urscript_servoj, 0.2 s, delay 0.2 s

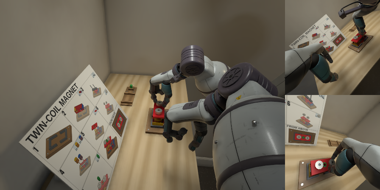R joints 33 17 -17 121 -6 -106 43, 635 -216 93, 0 -2 -100, 87 -48 1, 14, tips 21 34 153, 23 83 155, 9 54 82. L joints 81 47 -81 137 35 -87 77, 520 60 153, 1 0 -100, -98 18 -1, 29, tips 22 -24 154, 22 -92 155, 9 -54 92. Torso joints 525. Base. Camera 523 478 570, 22 -81 -54, -96 -27 0
servoj([0.5763, 0.3042, -0.2936, 2.1167, -0.1000, -1.8483, 0.7516]) # right
rq_move(226) # right
set_thumb([0.021, 0.034, 0.153]) # right
set_index([0.023, 0.083, 0.155]) # right
set_middle([0.009, 0.054, 0.082]) # right
servoj([1.4219, 0.8264, -1.4200, 2.3975, 0.6127, -1.5178, 1.3412]) # left
rq_move(193) # left
set_thumb([0.022, -0.024, 0.154]) # left
set_index([0.022, -0.092, 0.155]) # left
set_middle([0.009, -0.054, 0.092]) # left
set_torso([0.525])
set_base([0.000, 0.000, 0.0000])

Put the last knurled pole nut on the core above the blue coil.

servoj([0.5697, 0.5432, -0.2187, 2.0706, 0.6542, -1.4852, 0.0630]) # right
rq_move(220) # right
set_thumb([0.021, 0.032, 0.153]) # right
set_index([0.023, 0.084, 0.155]) # right
set_middle([0.009, 0.055, 0.082]) # right
servoj([1.4221, 0.8271, -1.4197, 2.3973, 0.6130, -1.5169, 1.3407]) # left
rq_move(192) # left
set_index([0.021, -0.091, 0.155]) # left
set_middle([0.009, -0.055, 0.092]) # left
set_base([0.000, 0.000, 0.0002])
